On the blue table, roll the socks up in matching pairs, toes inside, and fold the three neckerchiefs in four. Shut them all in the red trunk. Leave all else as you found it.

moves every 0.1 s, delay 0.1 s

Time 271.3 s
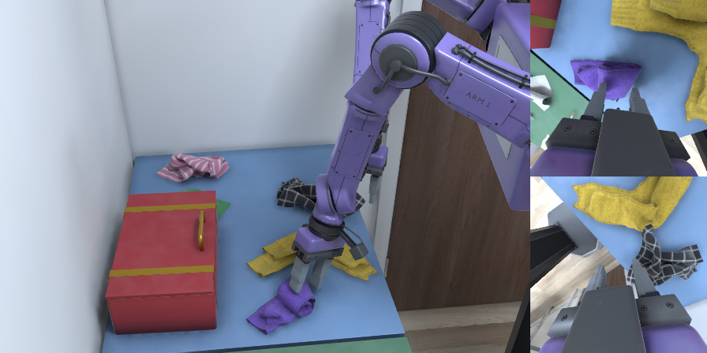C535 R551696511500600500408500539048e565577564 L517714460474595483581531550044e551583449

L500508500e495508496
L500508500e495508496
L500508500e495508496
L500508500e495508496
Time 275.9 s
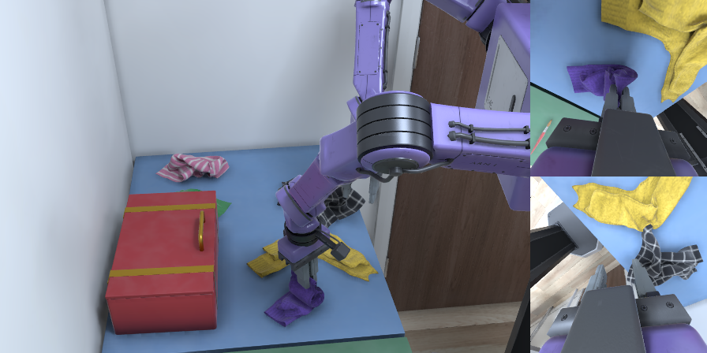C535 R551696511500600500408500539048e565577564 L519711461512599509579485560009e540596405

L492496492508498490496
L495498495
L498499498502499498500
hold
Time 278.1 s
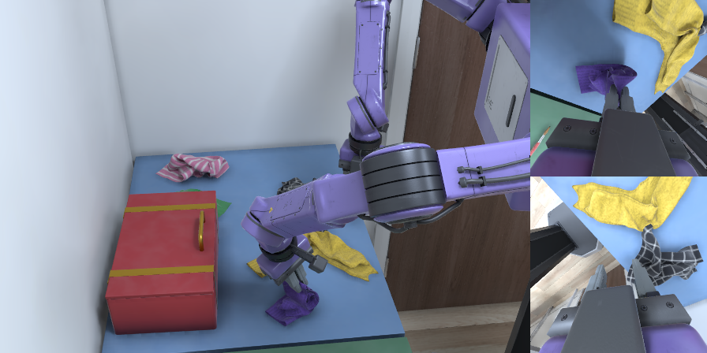C535 R551696511500600500408500539048e565577564 L513710456530592524571462559008e541607395

L489506489509498490500
L489507489509497490500
L489507489508497490500
L489507489508498491500
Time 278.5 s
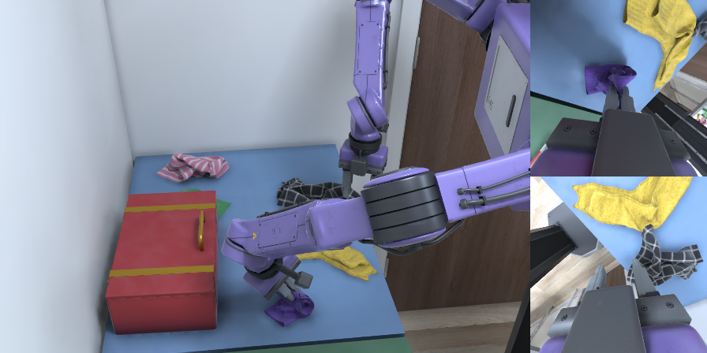C535 R551696511500600500408500539048e565577564 L510711453538586534565449556008e542615394

L491507491
L493506493502499498500
L494506495499499501500
L495505496498500502500
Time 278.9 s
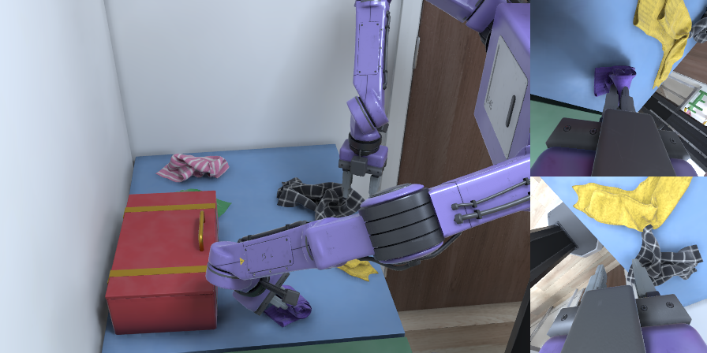C535 R551696511500600500408500539048e565577564 L507714450543581539561442554008e542619395

hold
L498502498499500501500
hold
hold
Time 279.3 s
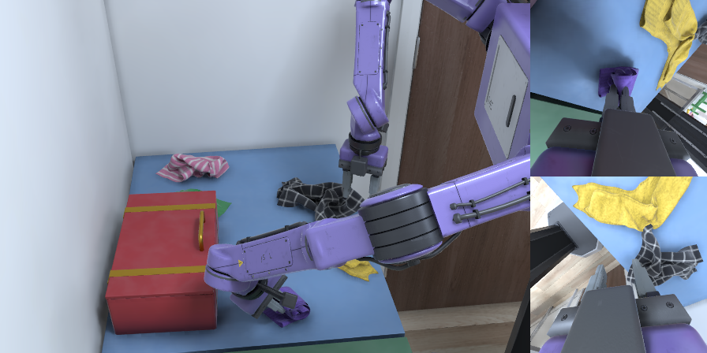C535 R551696511500600500408500539048e565577564 L506715449542583537562444555008e542620396

L500500500
hold
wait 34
L498501498496500504508
L496501496492500509518
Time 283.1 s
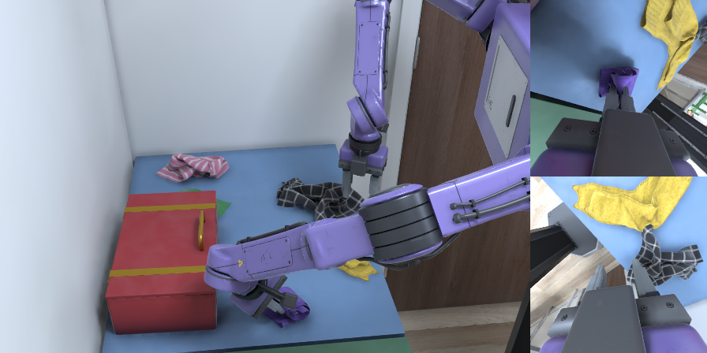C535 R551696511500600500408500539048e565577564 L506715449541583537562445556016e542619396

L494501494489500512500
L493501493488500514507
L491501492488500514500
L489501491488500514507
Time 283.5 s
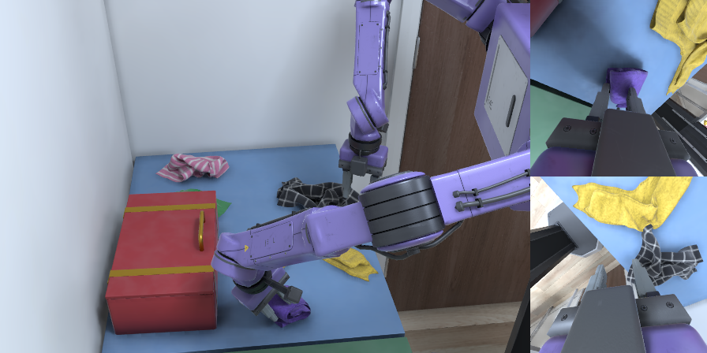C535 R551696511500600500408500539048e565577564 L503715447528592526568462562033e542612395

L488501489487500514500e498480505
L488499490487500514500
L491493492488500513500
L495486495490500511500
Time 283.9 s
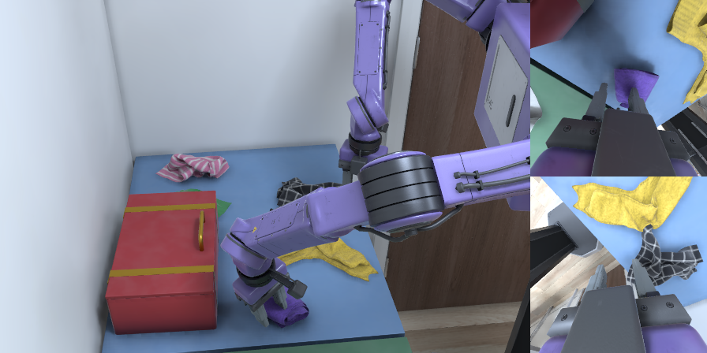C535 R551696511500600500408500539048e565577564 L500715444514598513573481566040e541606397

L498480498491500510500
L500477500492501509500
L504477504494503507500
L509477507496507505503
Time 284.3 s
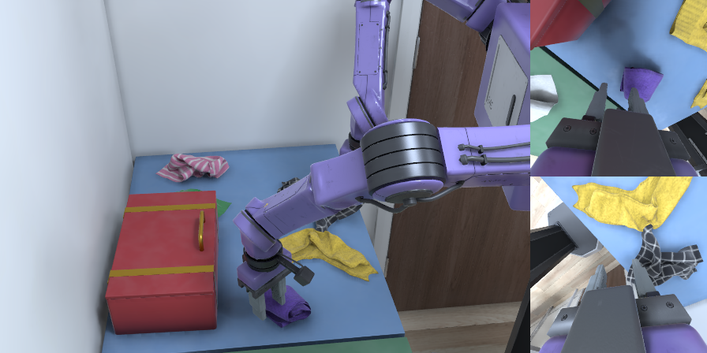C535 R551696511500600500408500539048e565577564 L499709443504600504575495566040e541595400

L512478510497509503500
L514479511498510502500
L514479512498510501500
L513480512499510501500e505484500
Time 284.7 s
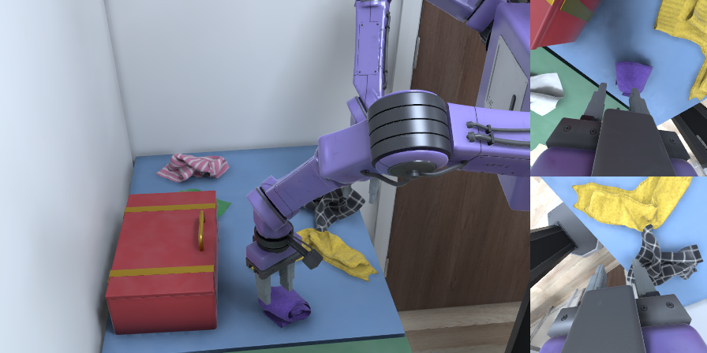C535 R551696511500600500408500539048e565577564 L503702447501600501581499558043e543588401

L509485509499508501500e503491499
L505492505500504501503e502495498
L502497501500502500500
hold
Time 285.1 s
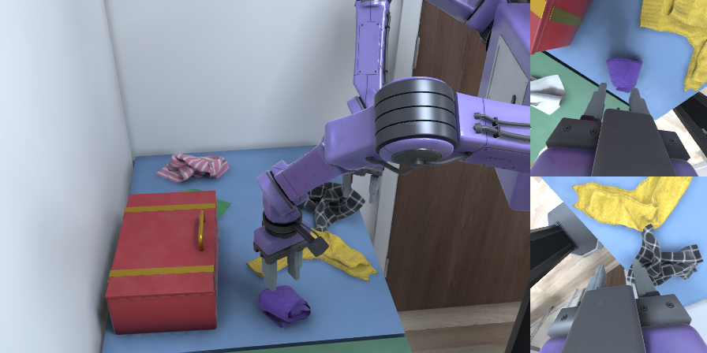C535 R551696511500600500408500539048e565577564 L506698449499600500585500553043e544585401

hold
hold
hold
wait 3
R498504493501504501493 L505503514501503497492
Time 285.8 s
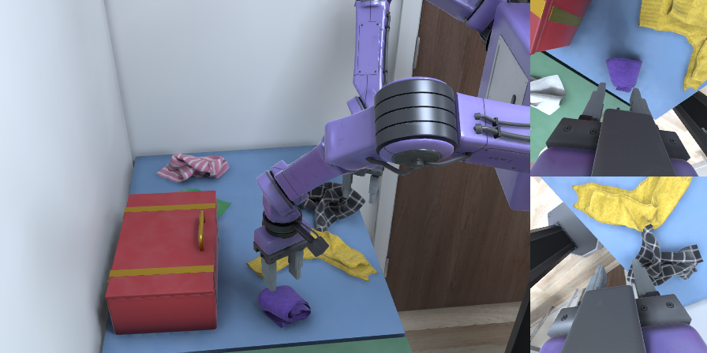C535 R551696511500600500408500539048e565577564 L506698449500600500585500553046e544585401

R495507487501507502485 L510507528502506493486
R493511481502510503500 L515510540504509491500
R492512479502511504493 L515511543504510490493
R492512478502512504500 L516511544505511489500
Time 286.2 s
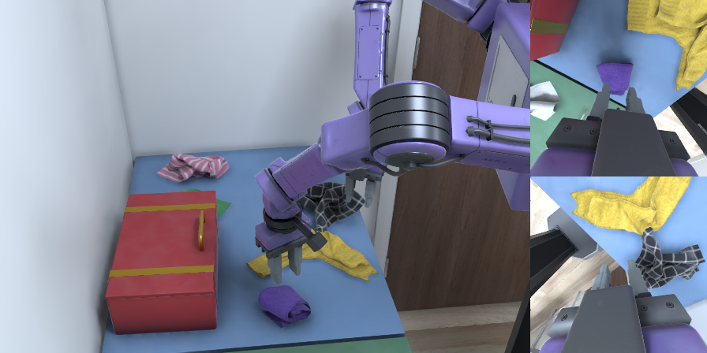C535 R550699508498600502411498546026e562578556 L509700457507600502588493547025e541590406

R493511478502512504493e490507469 L516510544504511489493e493530521
R493511479502512504500 L517510544505511489500e494529522
R493512479502512504493 L517510544505511489494e495530525
R493512479502512504500 L517510544505511489500e497529528
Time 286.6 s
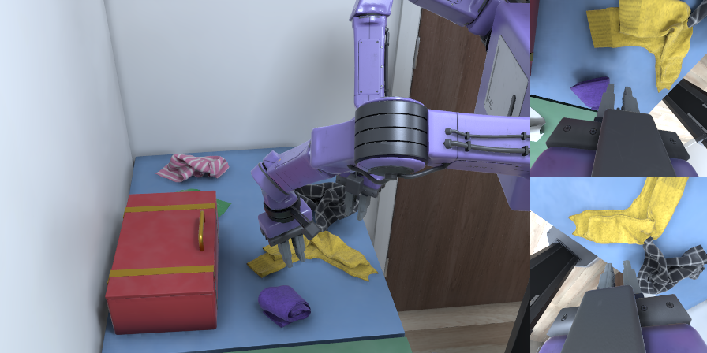C535 R548702501495600505418493557012e559580546 L514703471519598505591480536012e539599413

R493512479502512504495 L516510544505511489496e499530530
R492512479502512504500 L517510544504511490500
R493513479502512504500 L516511541504510490500
R496519480 L512517530503507493500
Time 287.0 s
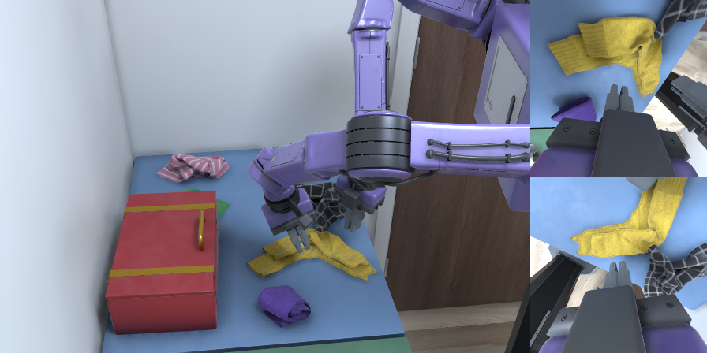C535 R545706494491599509427488567004e557584536 L519707485532595507592468523006e539609424

R499525482 L507524517
R500531483e493529480 L502529506
R501531485e493532486 L501530502
R501523489e495524492 L500523500
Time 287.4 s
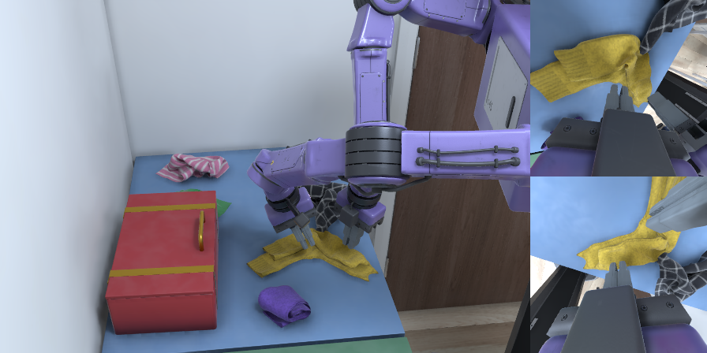C535 R545714488490599510431486571004e556591529 L521714491537593507591462518006e540617430

R501513494500500500500e497515497
hold
hold
hold
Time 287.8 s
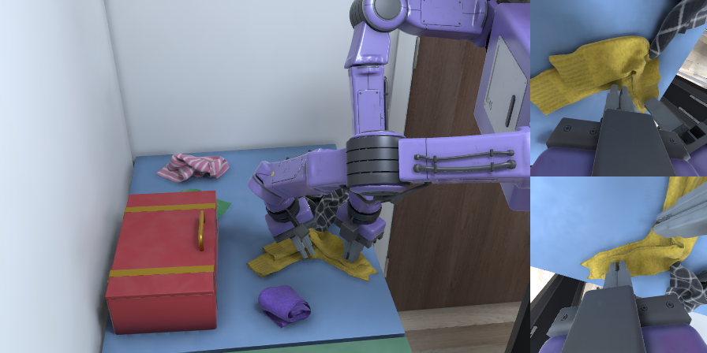C535 R545719486490599510431486571004e555595528 L521719491537593507591463518006e541620431

hold
L499501500
L499503500
L500505500
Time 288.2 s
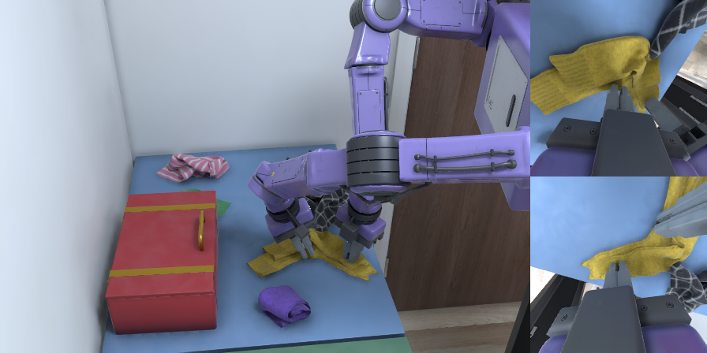C535 R545719486490599510431486571004e555595528 L521719491537593507591463518006e541620431

L500507500
L501508500
L501508500
L500507500
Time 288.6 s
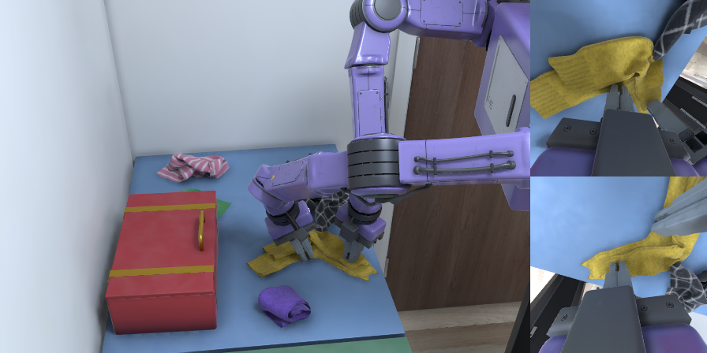C535 R545719486490599510431486571004e555595528 L521721491537593507591463518006e542622432

L500505500e501507499
L500500500
hold
L500500500
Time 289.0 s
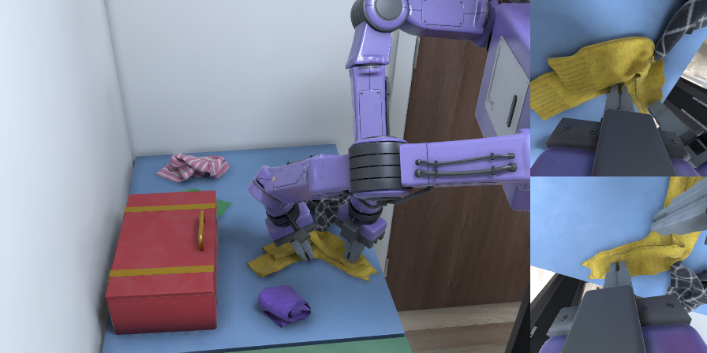C535 R545719486490599510431486571004e555595528 L521721491537593507591463518006e542622431

hold
hold
hold
hold
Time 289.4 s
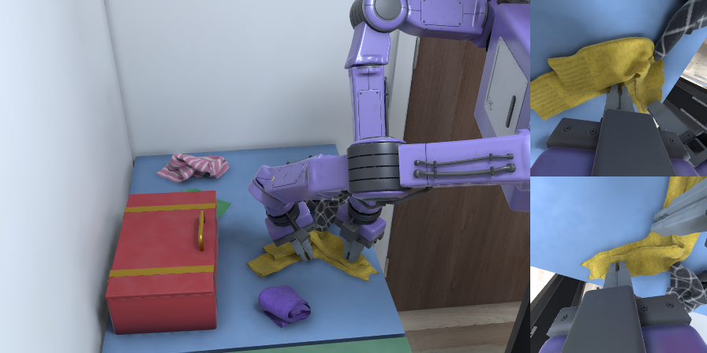C535 R545719486490599510431486571004e555595528 L521721491537593507591463518006e541622431

L501502500
hold
L501503500
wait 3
R500501500
R500503500 L502503500
R500506500
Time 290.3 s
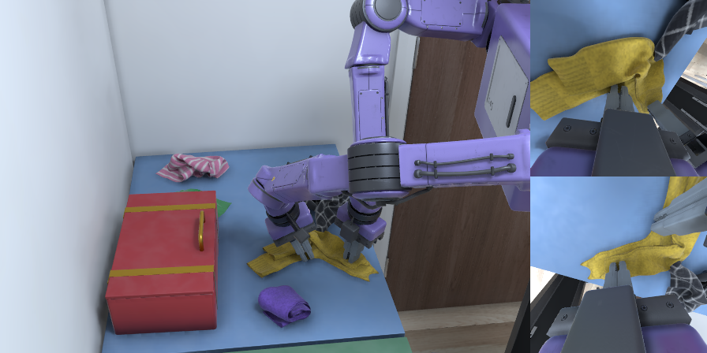C535 R545719486490599510431486571004e555595528 L521721491536593507591463518006e542622431

R500507500 L501503500
R500507500
R500507500
R499506500
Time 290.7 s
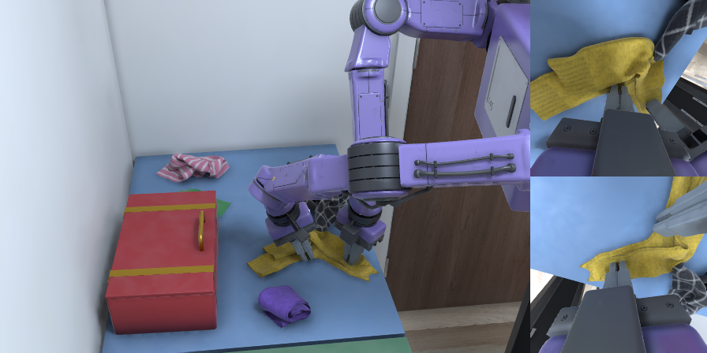C535 R545721486490599510431486571004e555597527 L521721491536593507591463518006e542622431

hold
R499500501
hold
R499500500
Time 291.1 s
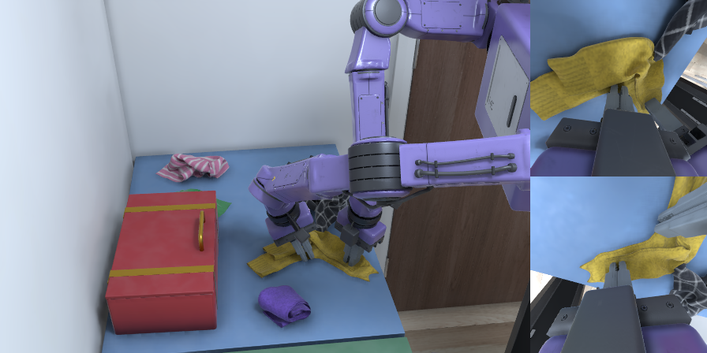C535 R545721486490599510431486571004e555597527 L521721491536593507591463518006e542622431

hold
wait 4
R501501499
R503501497
R505501495
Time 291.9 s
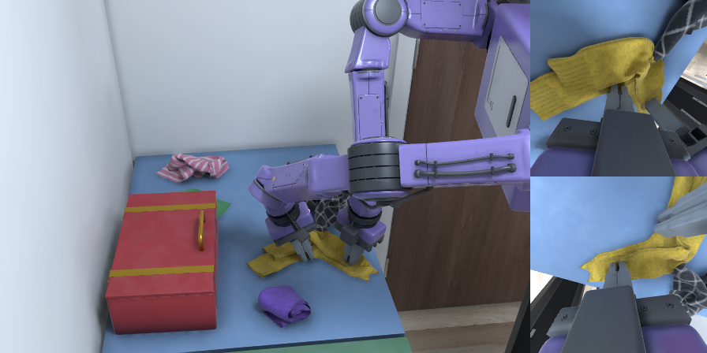C535 R545721486490599510431486571004e555597527 L521721491536593507591463518006e542622431

R507501493
R508501492
R508502492
R508502492
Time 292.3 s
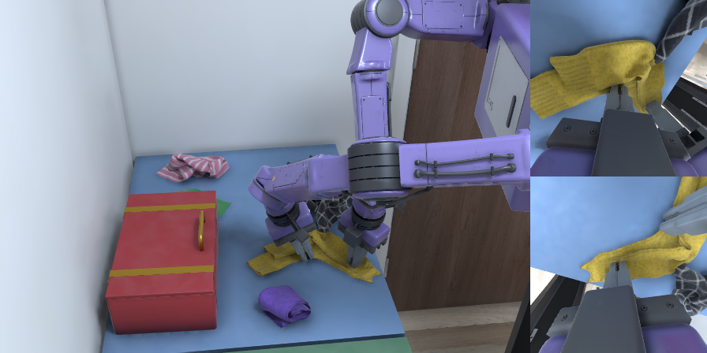C535 R547721484490599510431486571004e555597524 L521721491536593507591463518006e542622431

R509502492
R509502491
R509502491
R509502491
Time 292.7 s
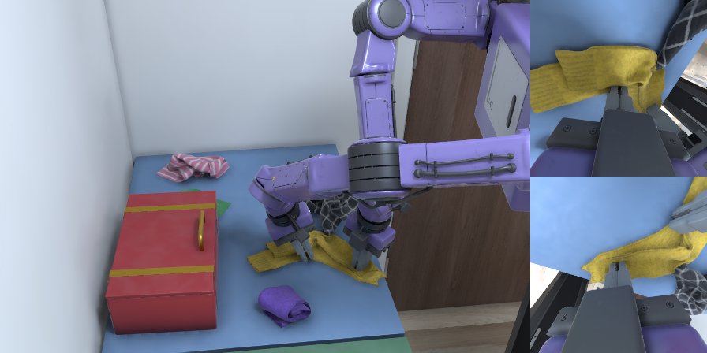C535 R550721481490599510431486571004e556597522 L521721491536593507591463518006e542622431

R509502492
R508502493
hold
R503502498
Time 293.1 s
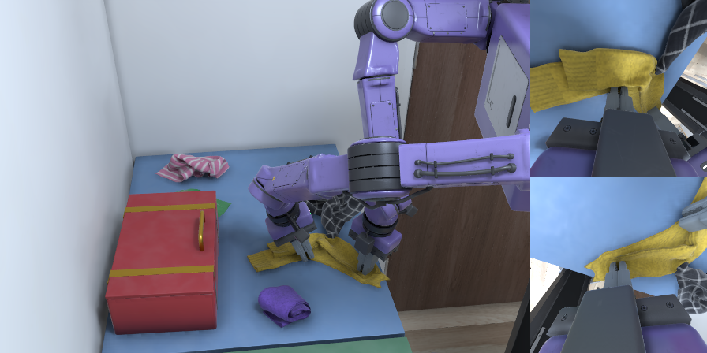C535 R552721479490599510431486571004e556597520 L521721491536593507591463518005e542622431

hold
hold
hold
hold
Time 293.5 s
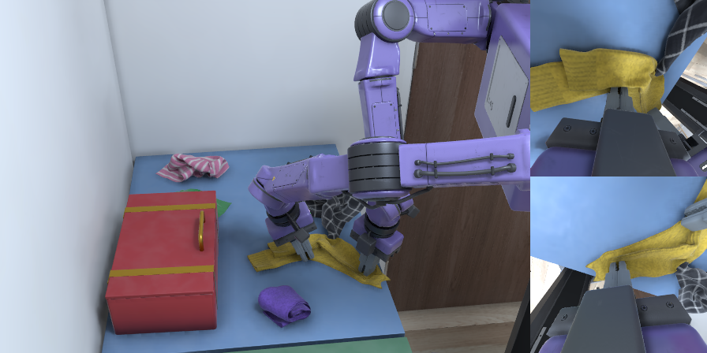C535 R552721478490599510431486571004e556597519 L521721491536593507591463518005e542622431

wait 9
L496489499500501499510
L491478499500500500513
L484475501501496504500
L483481504501492509503
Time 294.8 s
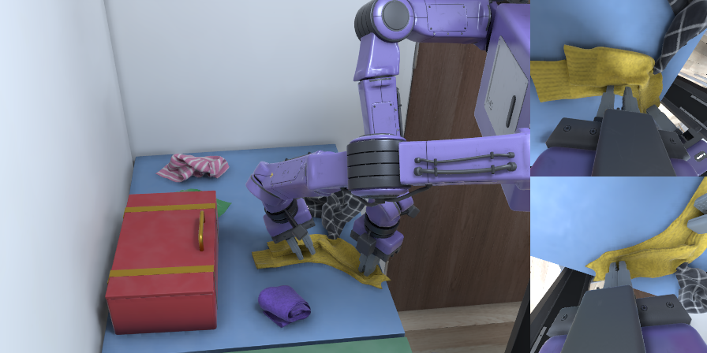C535 R552721478490599510431486571004e556597519 L519717491536593508591463518018e541619430

L482489506502488513500
L482493507502487515503
L481494507502486516500
L481494507502486516503
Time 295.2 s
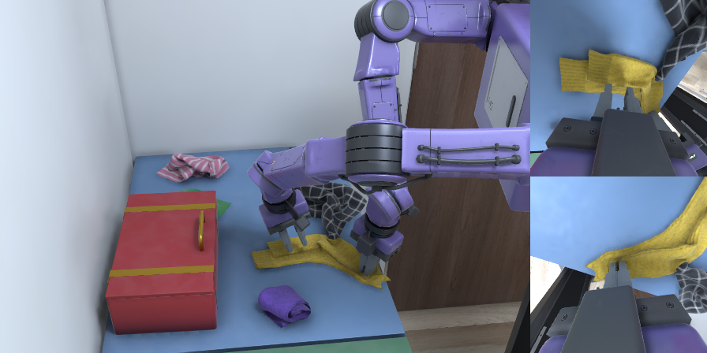C535 R553721478490599510431486571004e556597519 L514714493522597513593475528024e540614428

L481494507502486516500
L482494506503487515503
L481493506503487515500e502479508
L482493506502487515500e504479511
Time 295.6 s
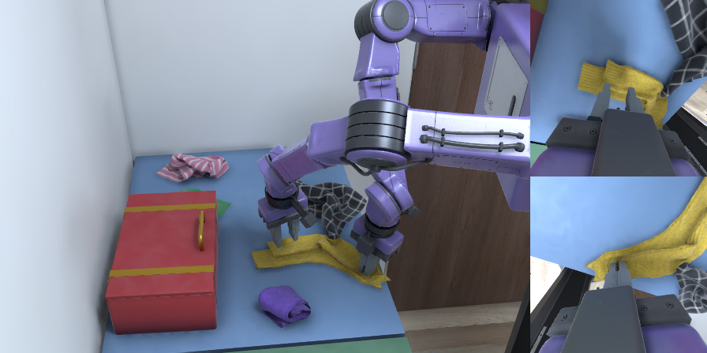C535 R553721478490599510431486571004e556597519 L507712495501599517590492544030e540604430

L487495504501490511500e504483511
hold
hold
hold
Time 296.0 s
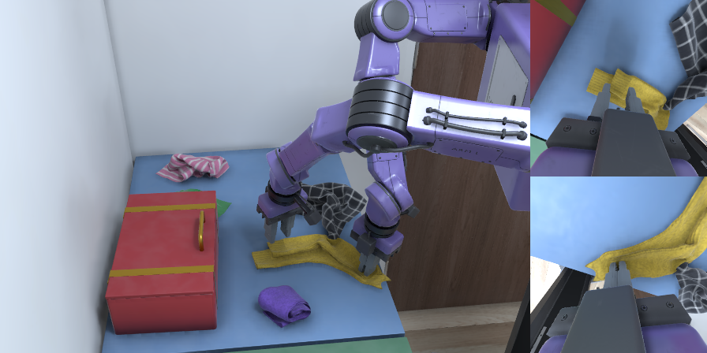C535 R553721478490599510431486571004e556597519 L504710496490598518586499551030e541600432

L499500500
hold
hold
hold
R501502500
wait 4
L500505502498505499500
L501510505496510499500
